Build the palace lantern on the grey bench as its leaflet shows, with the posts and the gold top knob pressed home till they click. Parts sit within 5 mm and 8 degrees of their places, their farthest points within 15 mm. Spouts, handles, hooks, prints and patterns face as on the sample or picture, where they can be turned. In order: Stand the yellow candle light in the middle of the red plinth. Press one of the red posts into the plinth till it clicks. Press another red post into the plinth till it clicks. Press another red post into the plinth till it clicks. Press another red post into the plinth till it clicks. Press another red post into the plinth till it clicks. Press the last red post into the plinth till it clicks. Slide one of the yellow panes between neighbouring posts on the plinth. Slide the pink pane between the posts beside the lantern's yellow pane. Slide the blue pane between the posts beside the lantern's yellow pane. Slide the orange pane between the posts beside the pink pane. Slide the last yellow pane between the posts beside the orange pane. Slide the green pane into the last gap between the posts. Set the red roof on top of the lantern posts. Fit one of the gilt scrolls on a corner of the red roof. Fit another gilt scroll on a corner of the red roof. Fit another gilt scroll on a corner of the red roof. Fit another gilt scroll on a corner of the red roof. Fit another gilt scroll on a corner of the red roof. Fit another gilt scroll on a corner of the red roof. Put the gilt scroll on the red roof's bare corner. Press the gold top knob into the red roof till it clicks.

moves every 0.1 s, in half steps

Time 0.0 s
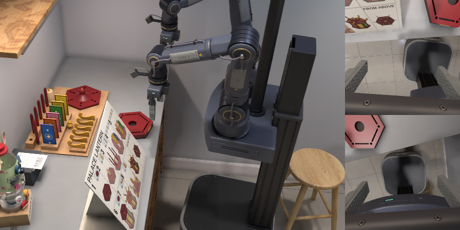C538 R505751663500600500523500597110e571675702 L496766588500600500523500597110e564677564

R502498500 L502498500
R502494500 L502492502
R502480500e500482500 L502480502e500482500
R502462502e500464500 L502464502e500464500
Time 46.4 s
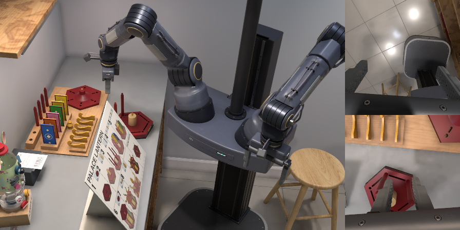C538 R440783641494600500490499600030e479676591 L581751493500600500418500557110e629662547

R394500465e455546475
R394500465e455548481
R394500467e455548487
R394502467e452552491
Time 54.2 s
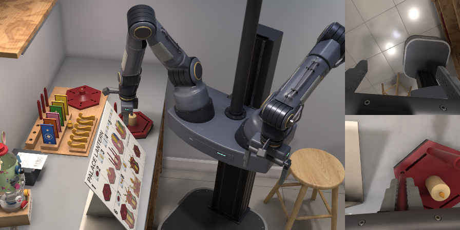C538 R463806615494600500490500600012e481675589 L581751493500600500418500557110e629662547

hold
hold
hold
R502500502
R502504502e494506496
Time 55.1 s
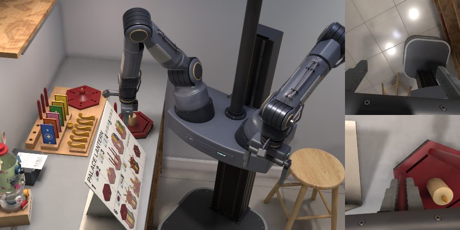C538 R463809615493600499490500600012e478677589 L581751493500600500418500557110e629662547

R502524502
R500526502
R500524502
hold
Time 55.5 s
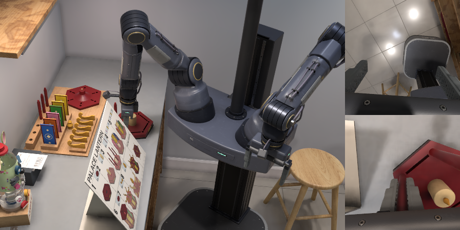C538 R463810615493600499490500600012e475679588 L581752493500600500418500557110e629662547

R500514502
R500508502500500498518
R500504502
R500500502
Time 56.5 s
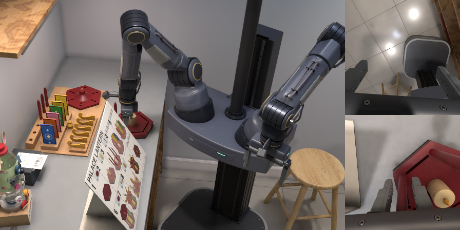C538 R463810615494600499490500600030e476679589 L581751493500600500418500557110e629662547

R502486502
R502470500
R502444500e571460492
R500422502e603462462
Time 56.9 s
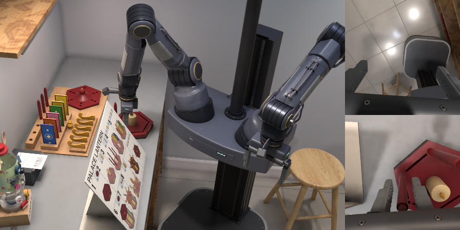C538 R463804615493600499490500600030e484673590 L581751494500600500418500557110e629662547

R502410500e615472451
R498412502e603486450
R476430506
R447450509502502500500
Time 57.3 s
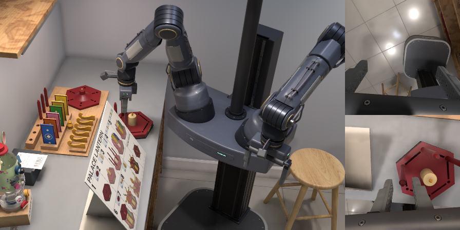C538 R461786616493600499490500600030e504670581 L581751493500600500418500557110e629662547

R421472509500504500500
R401486510500506500500
R391494507500506500500e426532495
R394496501500506500500e428538492
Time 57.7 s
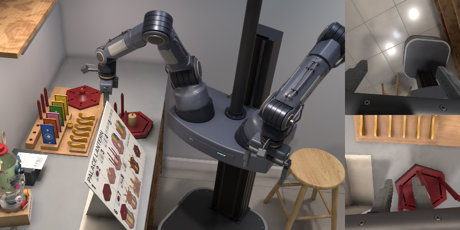C538 R441782617494600500494499600030e493675579 L581751493500600500418500557110e629662547

R394494493498506502500e434540492
R394494489498506502500
R397496486500506500500
R397496482500506502500
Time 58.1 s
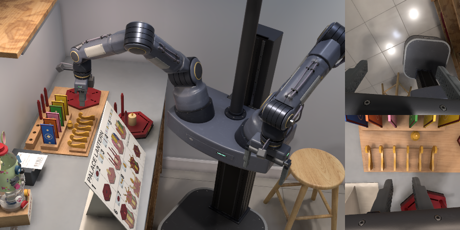C538 R418781615494600500499500600030e478684577 L581751493500600500418500557110e629662547

R395494475500506502500
R400494470500506502500e446554499
R402496466500506502500e448558501
R404498460498506502500e447560507
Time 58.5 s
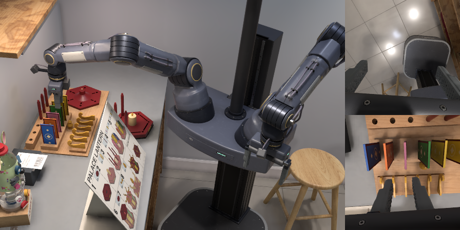C538 R395780609494600501504499600030e466696577 L581751493500600500418500557110e629662548

R414502461498506502500
R432508468
R459512479500502502500
R483512489
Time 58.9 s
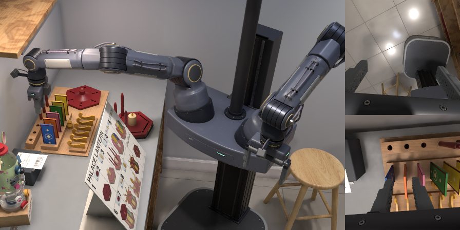C538 R380782602494600501507499600030e457707580 L581751493500600500418500557110e629662548

R496506496
hold
hold
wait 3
R502496500
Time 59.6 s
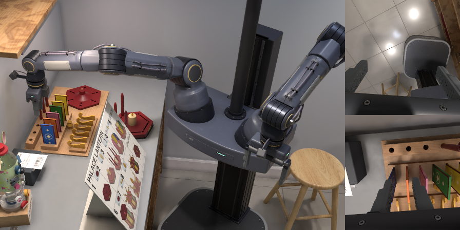C538 R379783601493600501507500600030e457708580 L581751493500600500418500557110e629662548

hold
hold
hold
B497498500
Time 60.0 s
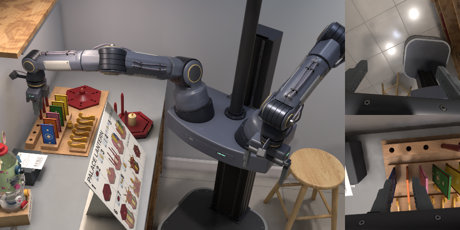C538 R379783601493600501507500600030e457708580 L581751493500600500418500557110e629662548

B489492500
B478485500
R501498508 B466477500
B458472500
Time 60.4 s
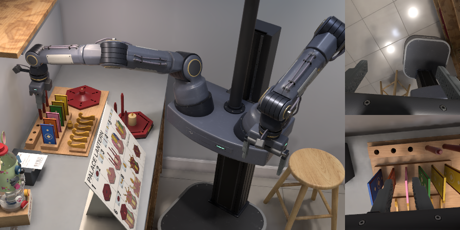C538 R379783614493600501507499600030e457707591 L581751507500600500418500557110e630662559

B452467500
B451467500
B451467500
B456470500
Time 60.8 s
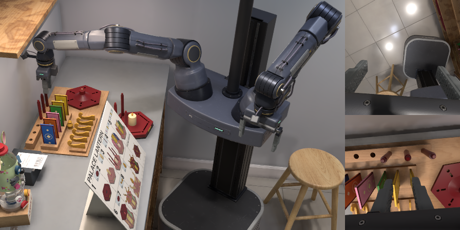C538 R380783641493600501507500600030e457708617 L582751533500600500418500557110e630662584

B464475500
B472481500
B483489500
hold
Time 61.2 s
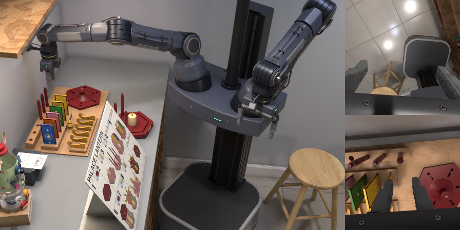C538 R380783653493600501507500600030e458708632 L582751546500600500418500557110e630662599

hold
hold
hold
hold
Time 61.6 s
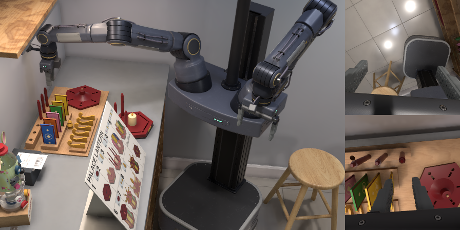C538 R380783652493600501507500600030e458708632 L582751545500600500418500557110e630662599

hold
hold
hold
R494504502
R484512503
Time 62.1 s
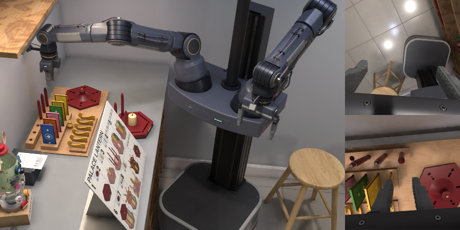C538 R379783652493600501507500600030e457708632 L582751545500600500418500557110e630662599

R470530504
R464548504
R474570504
R488584501
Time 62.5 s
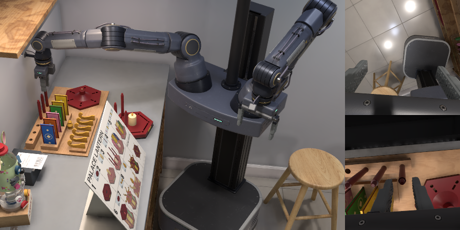C538 R372794653494600501507499600030e451718636 L582751545500600500418500557110e630662599

R498582500e484552499
R500570500e490546497
R502548502e494528500
R504528500498500500470e496520500
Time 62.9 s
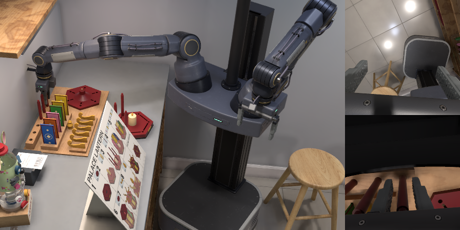C538 R372810653494600501507499600030e448727636 L582751545500600500418500557110e630662599

R502510500e498510502
R502504502
hold
hold
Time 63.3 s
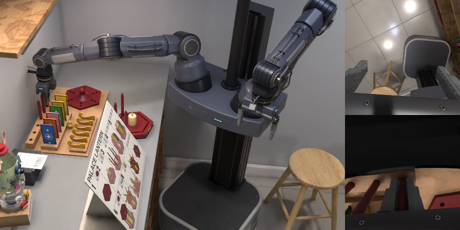C538 R372812653494600500507500600012e448728637 L582751545500600500418500557110e630662599

hold
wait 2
R502484500
R502466500
R504440500
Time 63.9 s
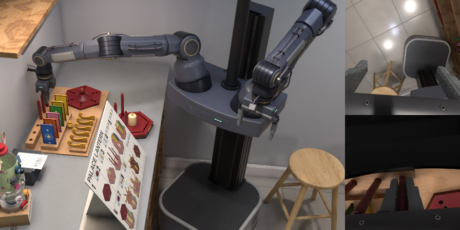C538 R372808653494600500507500600012e448726636 L582751545500600500418500557110e630662599

R506420500
R516414499
R530420498502502500500e529446480
R550430497e544440465
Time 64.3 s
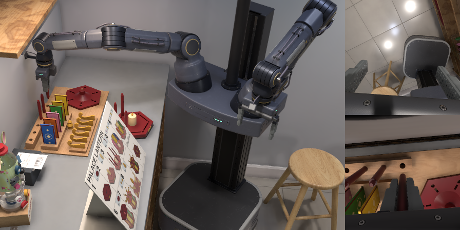C538 R375791653493600501508500600012e453715634 L582751545500600500418500557110e630662599

R572440495500502500500e557430459
R591456492500504500500e567430458
R603470490500504500500e577434459
R605476487500504498500
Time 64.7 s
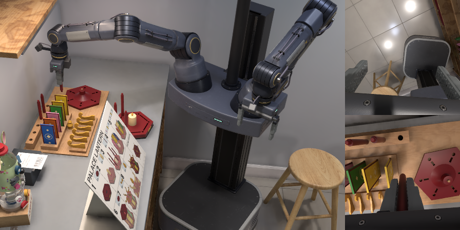C538 R393781651493600500510500599012e468699625 L582751545500600500418500557110e630662599

R607478485500506498500
R609480481502506500500e590448470
R606480479502504500500e592458470
R606480475500504498500e594464476
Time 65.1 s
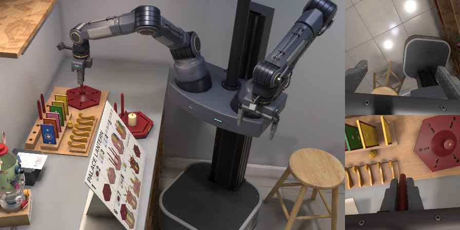C538 R417777647493600501514500599012e487687619 L582751545500600500418500557110e630662599

R606480473500506498500e597468480
R602480470e603474482
R600480466502504500500e605482485
R600484464500506500500e609490487
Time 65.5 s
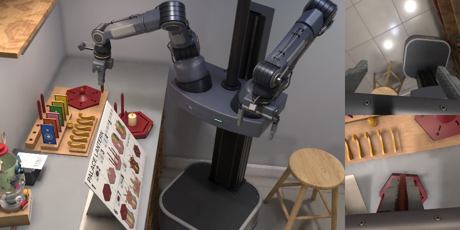C538 R439773640493600501517500598012e510680616 L582751545500600500418500557110e630662599

R601490462500506500500e611498489
R595498462500504498500e603506492
R584506463500504498500e593514494
R576514465
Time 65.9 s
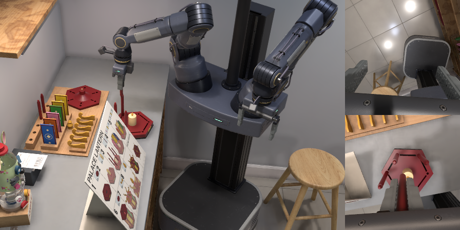C538 R460772631493600502521500598012e533681614 L582751545500600500418500557110e630662599

R568522466500504500500
R562534470
R554542473
R544554477500502500500e531528486
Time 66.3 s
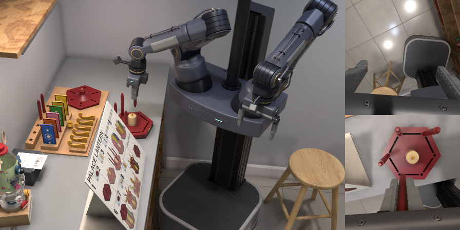C538 R474780624493600502523499597012e547686614 L582751545500600500418500557110e630662599

R537564480e517532479
R529574484498502498500e500530474
R521578489e484530471
R512576497e476530468
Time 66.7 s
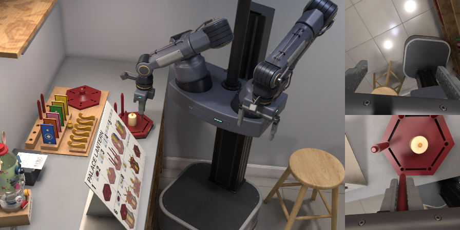C538 R480796619494600502524499597012e548693608 L582751545500600500418500557110e630662599

R506564500
R502542502
R500524502
hold
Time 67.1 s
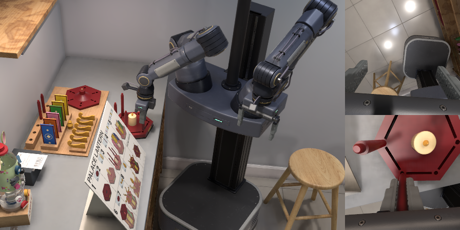C538 R481806619494600502524500597012e543698603 L582751545500600500418500557110e630662599

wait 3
R500500502
hold
R498500504
hold
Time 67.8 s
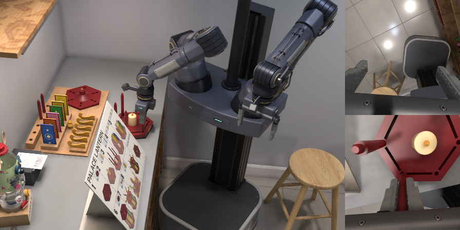C538 R481806619494600502524500597012e543698603 L582751545500600500418500557110e630662599

hold
hold
R500502500
R500504498
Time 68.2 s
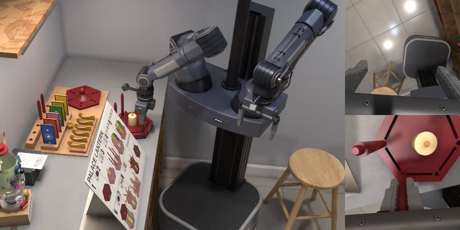C538 R481807619494600502524500597012e542698603 L582751545500600500418500557110e630662599

R500506500
R500510502
R500516502
R500520502
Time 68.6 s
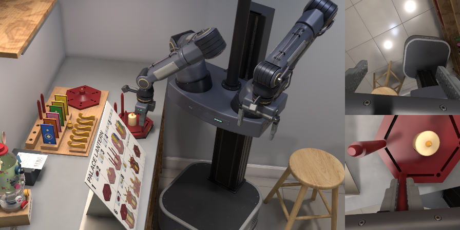C538 R481809619494600502524500597012e541699602 L582751545500600500418500557110e630662599

R500526502
R500530502
R500530502502500500500
Re499522488
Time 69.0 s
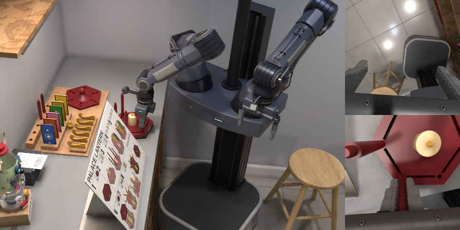C538 R481810619493600502524500597012e540700601 L582751545500600500418500557110e630662599

R500514502
R500508502500500500518
R500504502
R500500502
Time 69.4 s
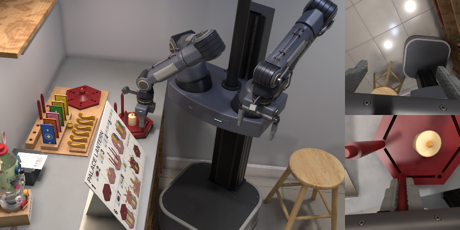C538 R481810619493600502524500597013e541700601 L582751545500600500418500557110e630662599

hold
hold
hold
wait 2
R500488502
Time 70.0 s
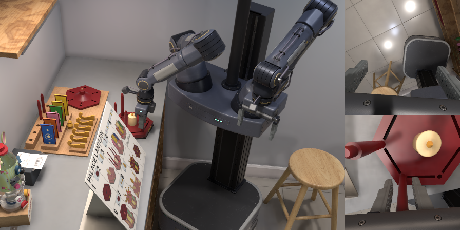C538 R481810619493600502524500597030e541700601 L582751545500600500418500557110e630662599

R500470502
R502442502e530470528
R500420502e544464539
R500410502e543462543
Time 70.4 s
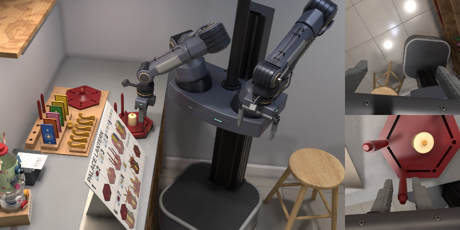C538 R481799619493600502524500597030e547694607 L582751545500600500418500557110e630662599

R494412504e536466540
R473432508e501476520
R447454513
R419478517
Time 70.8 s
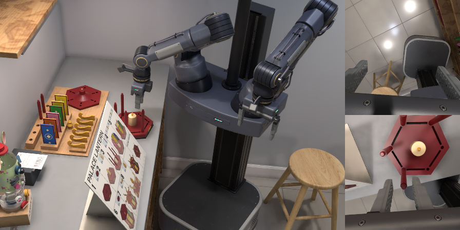C538 R477785620493600502524500597030e547688612 L582751545500600500418500557110e630662599

R400492522
R392498525e389502479
R394500525e393510483
R396500526e394512489
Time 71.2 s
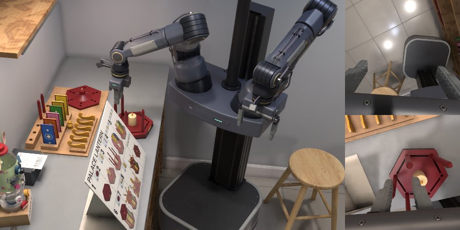C538 R453783625494600502524499597030e524688608 L582751545500600500418500557110e630662599

R394500523e396514497
R394500523e398520504
R394500523e403524508
R394500521e405528512
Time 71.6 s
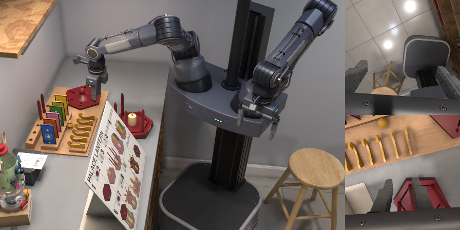C538 R429783630494600502524499597030e501692608 L582751545500600500418500557110e630662599

R396500524e407530518
R396500524e410534522
R392500523e410540528
R396502522e414542533
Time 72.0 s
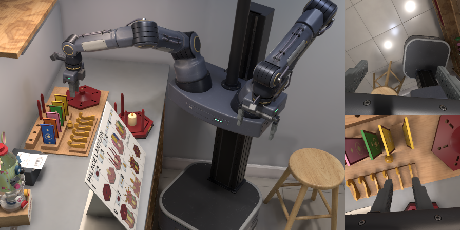C538 R406783634494600502525499597030e481699613 L582751545500600500418500557110e630662599

R396500524e413546539
R396500522e415552547
R396502522e416558557
R409508518e424558559
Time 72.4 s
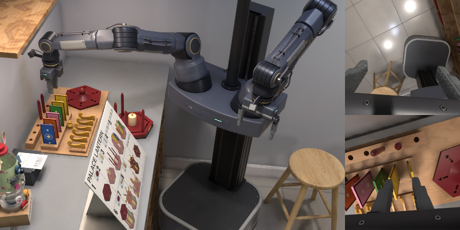C538 R382784639494600503525499597030e462711624 L582751545500600500418500557110e630662599

R427512515e438554554
R455516509
R482516503
hold
